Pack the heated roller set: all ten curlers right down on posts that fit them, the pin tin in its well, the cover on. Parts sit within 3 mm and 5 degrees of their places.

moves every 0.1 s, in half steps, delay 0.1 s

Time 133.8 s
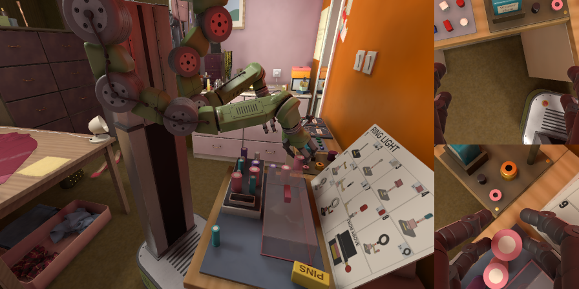C526 R577589415546584529553500415029t518477646i518523647m482524647r482475647e471544390 L565585473539591484454504411126t518574647i518426647m482426647r482574647e475554452

R437444528m500496499
R422466534r500504499
R413486539m500495499
R411494541r500505499
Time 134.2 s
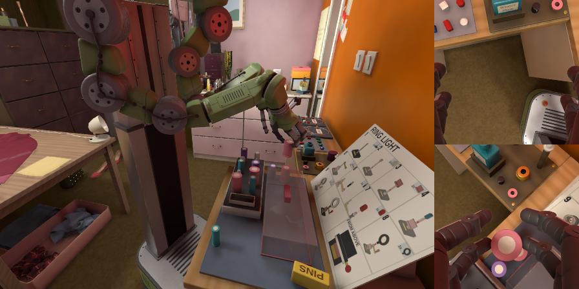C526 R565579420547584528553499415030t518477647i518523647m482524647r482475647e462544391 L565585473539591484454504411126t518574647i518426647m482426647r482574647e475554452

R411498541
R415498538
R435498529m500495499r500506498
R457500519
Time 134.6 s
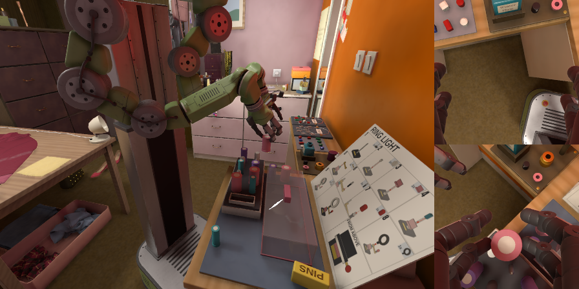C526 R545578430547584528553499415030t518477647i518523647m482524647r482475647e444547390 L565585473539591484454504411126t518574647i518426647m482426647r482574647e475554452

R478500510
Rm500494499r500506499
R498500500
hold
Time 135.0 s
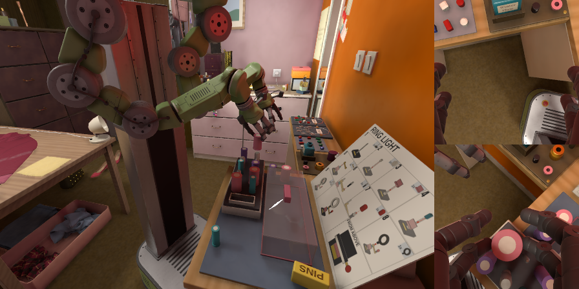C526 R541578432546584529553500415030t518477647i518523647m482524647r482476647e442547390 L565585473539591484454504411126t518574647i518426647m482426647r482574647e475554452

Rr500507498
Rm500493498
R498502499
R500510498r500507498
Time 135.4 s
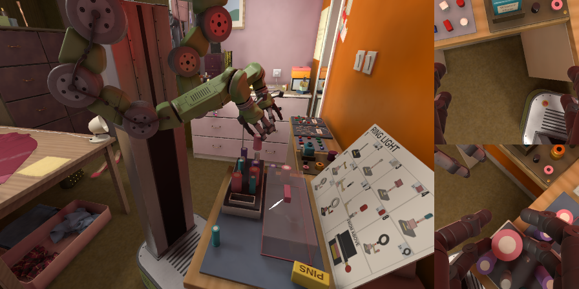C526 R541578432546584529553500415030t518477647i518523647m482524647r482476647e442547390 L565585473539591484454504411126t518574647i518426647m482426647r482574647e475554452

R500520498
R500526498r500508498
R498532499m500492497
R498548499
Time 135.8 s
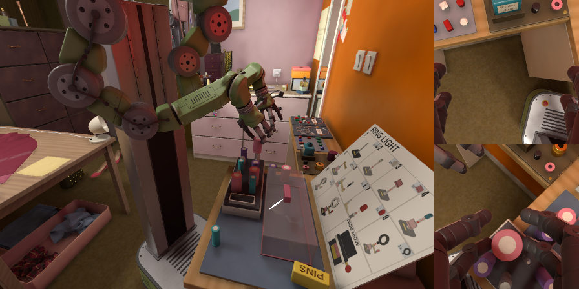C526 R541583431546584529553500415030t518477647i518523647m482524647r482476647e441548389 L565585473539591484454504411126t518574647i518426647m482426647r482574647e475554452

R498558499
R498546499
R498528499t500496500i500504500m500496498r500504498
R498514500t500490500i500510500m500503499r500497499
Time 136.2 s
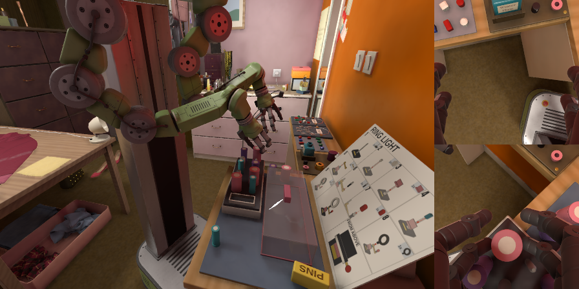C526 R541594431546584529553500415030t518477647i518523647m482524646r482476647e440551389 L565585473539591484454504411126t518574647i518426647m482426647r482574647e475554452

Ri500509500m500505499r500496499
Rm500506499r500495499
Rm500506500r500494500
Rm500504501r500495501
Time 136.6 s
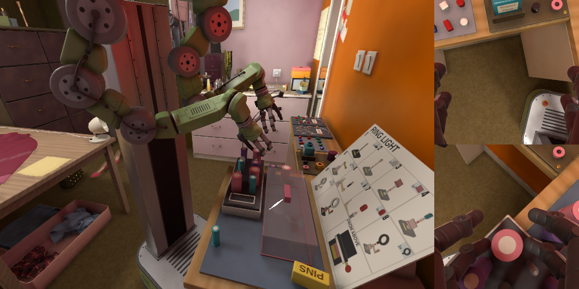C526 R541595431546584529553500415048t518468647i518532647m482528645r482473646e440551389 L565585473539591484454504411126t518574647i518426647m482426647r482574647e475554452

Rm500503501
hold
hold
R500486500
R501472498498498500500t500503500i500497500m500498500r500502500
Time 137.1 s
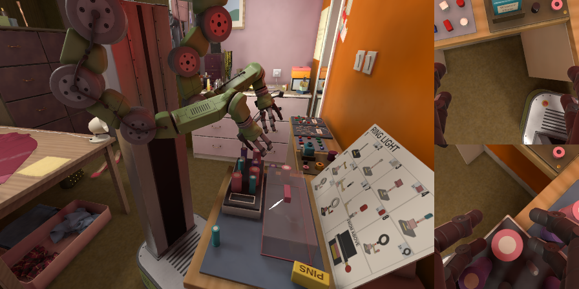C526 R541595431546584529553500415049t518467647i518532647m482532646r482468647e440551389 L565585473539591484454504411126t518574647i518426647m482426647r482574647e475554452

R510456491495484503500t500504499i500494499m500495499r500506499
R525452483489466505500t500512497i500482495m500483496r500518495
R543476473484448508500t500502500i500496500m500497500r500503500
R554508461482434511500t500498501i500504501m500504501r500496501
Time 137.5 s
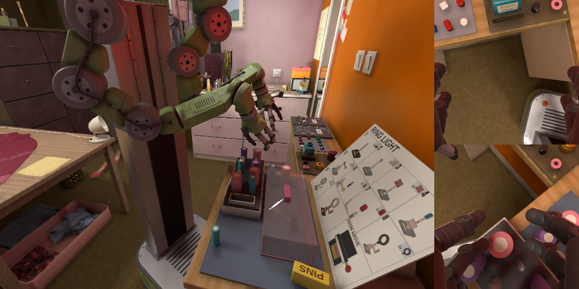C526 R545586429539587531567496426031t518475645i518522644m482523644r482478644e451547391 L565585473539591484454504411126t518574647i518426647m482426647r482574647e475554452

R559522456484428510500
R559524456488428509500t500497501m500504501r500495501
R555526455493430506500
R547526459497434505500
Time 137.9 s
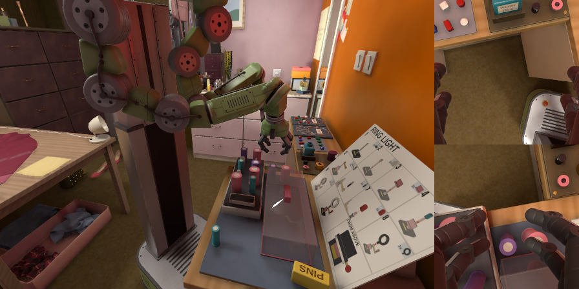C526 R556591421516592535594497465042t518471646i518528646m482529646r482471646e469541391 L565585473539591484454504411126t518574647i518426647m482426647r482574647e475554452

R532522471499448504500
R516516483500466502500
R504508493500484498500
hold
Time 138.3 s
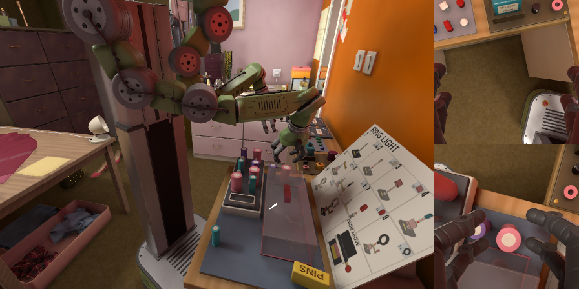C526 R563596414498593538600501504043t518470647i518529646m482530646r482471646e487534388 L565585473539591484454504411126t518574647i518426647m482426647r482574647e475554452

R496498501
hold
R498502500
R498516500500500500500
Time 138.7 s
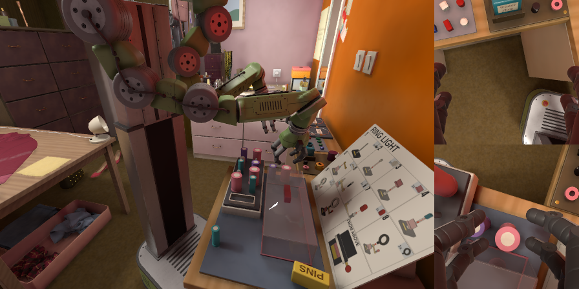C526 R563597414498593537600500506043t518470647i518529646m482530646r482471646e487535388 L565585473539591484454504411126t518574647i518426647m482426647r482574647e475554452

R499530502
R496534501
R498528500500500500500
R498516499
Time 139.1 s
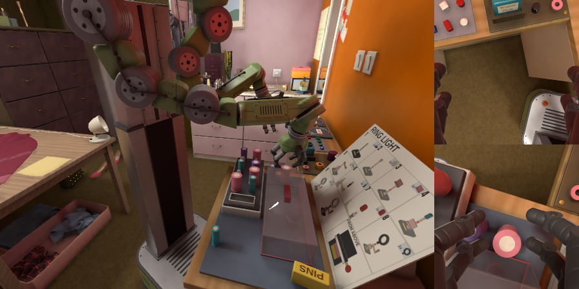C526 R563603415497593537600500506043t518470647i518529646m482530646r482471646e488536388 L565585473539591484454504411126t518574647i518426647m482426647r482574647e475554452

hold
hold
Rt500503500i500498500m500498500r500502500
Rt500506500i500496500m500496500r500505500
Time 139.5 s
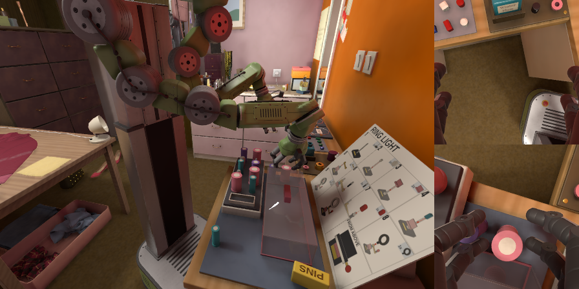C526 R563605414497593537600500506042t518471647i518529646m482529646r482471646e488536388 L565585473539591484454504411126t518574647i518426647m482426647r482574647e475554452

R498498500m500496500
Rt500504499i500496500m500496500r500505500
Rt500503499i500497499m500496499r500504499
Rt500510497i500487496m500486496r500514496
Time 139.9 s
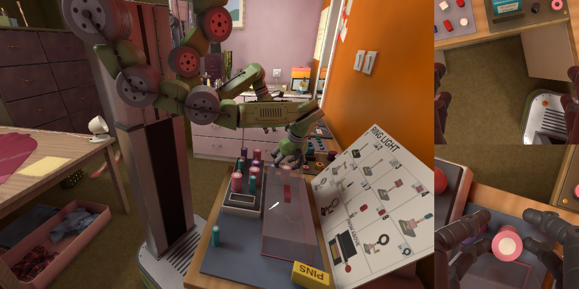C526 R563605415497593537600500506031t518477646i518524646m482525646r482475646e488536388 L565585473539591484454504411126t518574647i518426647m482426647r482574647e475554452

R498494500t500516494i500478492m500477492r500523491
R498476500t500516494i500478492m500475491r500525490
R496454501t500492503i500509504m500499501r500500501
R486426502500502500500e486494502
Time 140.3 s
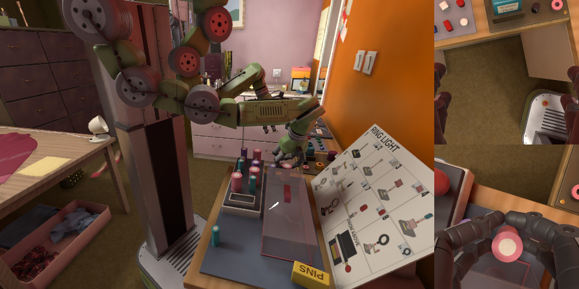C526 R563601415497593537600500506000t518492641i518505640m482523646r482477646e488536388 L565585473539591484454504411126t518574647i518426647m482426647r482574647e475554452

R474410504500506500500e474492503 Le500502500
R446422514500510500500r500502500
R417444523500512500500m500497500
R402466527500512502500t500499500r500503500
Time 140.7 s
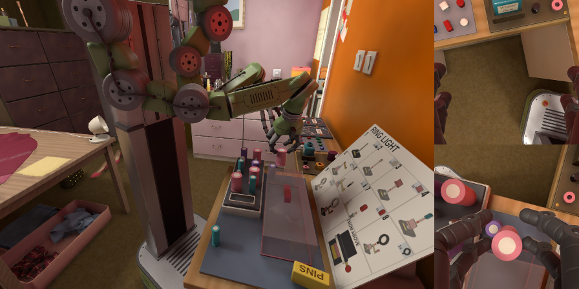C526 R552584417501593537600499499028t518478646i518522646m482525647r482475647e475536389 L565585473539591484454504411126t518574647i518426647m482426647r482574647e475554452

R395478527500512502500m500496499
R393484527500514502500m500496499r500504499
R397486526500514502500
R419490523501510504500m500496499r500505498
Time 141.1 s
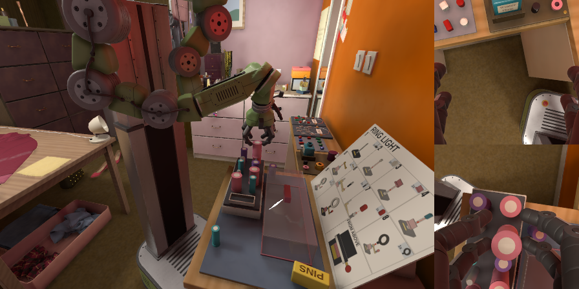C526 R530579423506593537599499488029t518477646i518522647m482524647r482475647e453539389 L565585473539591484454504411126t518574647i518426647m482426647r482574647e475554452

R442492515501506504500
R469496508
Rm500495498r500505498
hold
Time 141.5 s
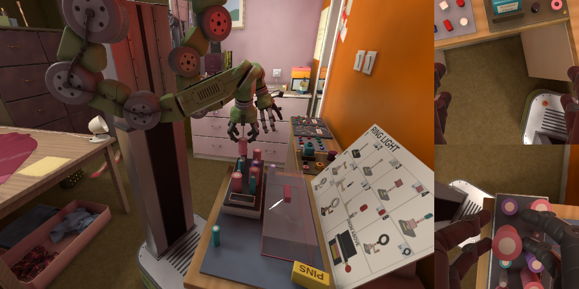C526 R523578425505593537599500486029t518477646i518522647m482524647r482476647e446539389 L565585473539591484454504411126t518574647i518426647m482426647r482574647e475554452

hold
Rm500494499r500506499
hold
R498502500
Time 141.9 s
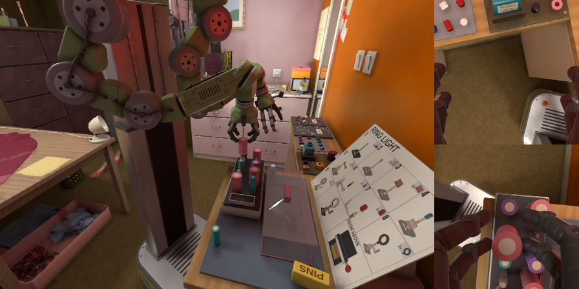C526 R523578425505593537599500486029t518477646i518522647m482524647r482476647e446539389 L565585473539591484454504411126t518574647i518426647m482426647r482574647e475554452

R498512500r500507499
R498520500
R500524498m500493498
R498532499r500507498
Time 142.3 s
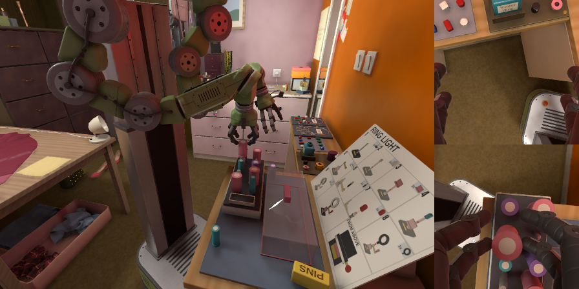C526 R523582425505593537599501486029t518477646i518522647m482524647r482476647e446541389 L565585473539591484454504411126t518574647i518426647m482426647r482574647e475554452

R498548500
R498556500e494528500
R498548500r500508498 Le500498500
R498532500t500496500i500505500m500497498r500503498
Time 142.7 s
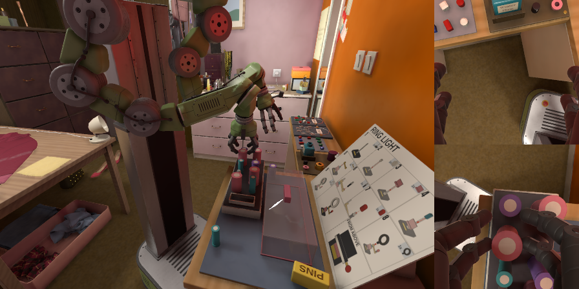C526 R523593425505593537599501486029t518477646i518522647m482524647r482476647e445545389 L565585473539591484454504411126t518574647i518426647m482426647r482574647e475554452

Rt500490500i500510500m500503498r500497498
R498504499m500505498r500495498
R498500499m500506499r500494499
Rm500506501r500494501
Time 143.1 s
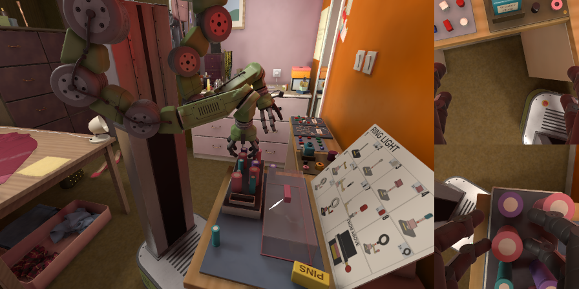C526 R523595425505593537599501486048t518468646i518532647m482528645r482472645e445546389 L565585473539591484454504411126t518574647i518426647m482426647r482574647e475554452

hold
hold
hold
R498482500
R504464499502502500500t500503500i500497500m500498500r500502500
